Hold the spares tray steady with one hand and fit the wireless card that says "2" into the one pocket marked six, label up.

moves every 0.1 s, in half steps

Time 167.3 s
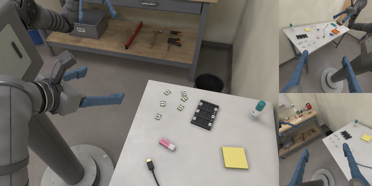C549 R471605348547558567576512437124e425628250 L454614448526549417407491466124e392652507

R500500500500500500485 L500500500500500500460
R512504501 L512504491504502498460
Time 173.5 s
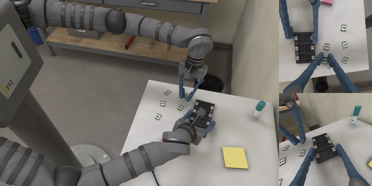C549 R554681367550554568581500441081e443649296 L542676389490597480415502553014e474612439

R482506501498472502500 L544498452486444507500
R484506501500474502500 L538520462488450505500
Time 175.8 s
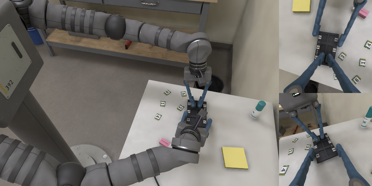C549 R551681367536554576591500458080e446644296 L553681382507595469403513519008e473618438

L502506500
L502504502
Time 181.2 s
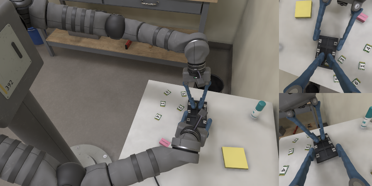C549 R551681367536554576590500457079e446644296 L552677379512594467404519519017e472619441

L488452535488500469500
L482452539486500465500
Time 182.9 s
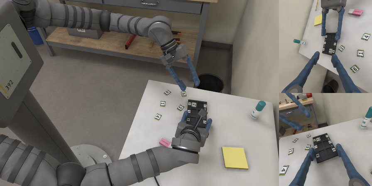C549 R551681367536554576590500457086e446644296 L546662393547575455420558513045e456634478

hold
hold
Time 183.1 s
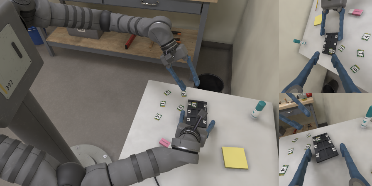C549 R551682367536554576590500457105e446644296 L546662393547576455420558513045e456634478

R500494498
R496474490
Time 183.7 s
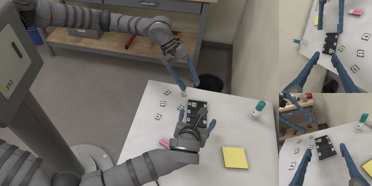C549 R548671361536554576590499457105e444643288 L546662393547575455420558513045e456634478

R480446459
R489468477
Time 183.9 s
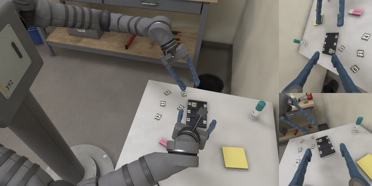C549 R546667358537554576590499457105e443641283 L546662393547575455420558513045e456634478

hold
hold
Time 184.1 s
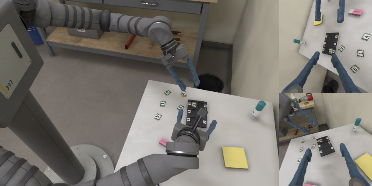C549 R545664356536554576590499457105e443641282 L546662393547575455420558513045e456634478

hold
hold
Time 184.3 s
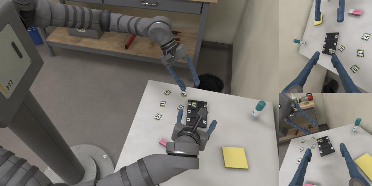C549 R545664356536554576590500457105e443641282 L546662393547576455420558513045e456634478

hold
hold
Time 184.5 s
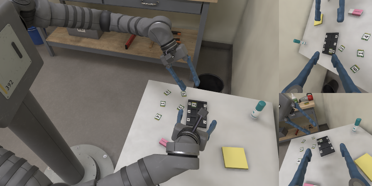C549 R545664356536554576590500457105e443641282 L546662393547576455420558513045e456634478

hold
hold
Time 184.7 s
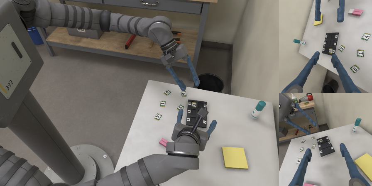C549 R545664356536554576590500457105e443641282 L546662393547576455420558513045e456634478

hold
hold
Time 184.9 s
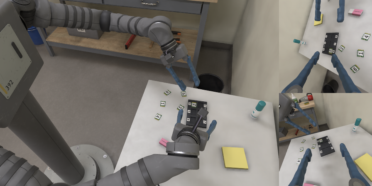C549 R545664356536554576590500457105e443641282 L546662393547576455420558513045e456634478

done
